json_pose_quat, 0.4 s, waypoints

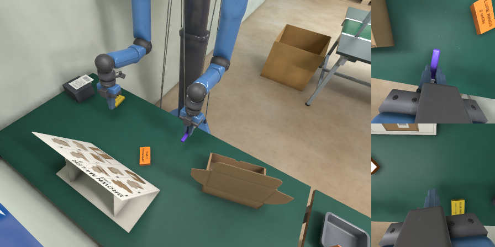R 469 -215 121, 17 0 -99, 0 -100 0, 0. L 453 179 94, 17 -4 -99, -16 -99 1, 15. Base. Camera 991 328 841, -60 -18 -78, -35 94 5
{"right": {"position": [0.469, -0.215, 0.121], "rotation": [0.001, -0.996, 0.000, -0.086], "gripper": 0.000}, "left": {"position": [0.453, 0.179, 0.094], "rotation": [0.011, 0.993, -0.081, 0.086], "gripper": 0.015}, "base": [0.000, 0.000, 0.000]}

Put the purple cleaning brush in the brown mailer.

{"right": {"position": [0.468, -0.215, 0.121]}, "left": {"position": [0.506, 0.319, 0.120], "rotation": [0.002, 0.996, -0.018, 0.085], "gripper": 0.010}}
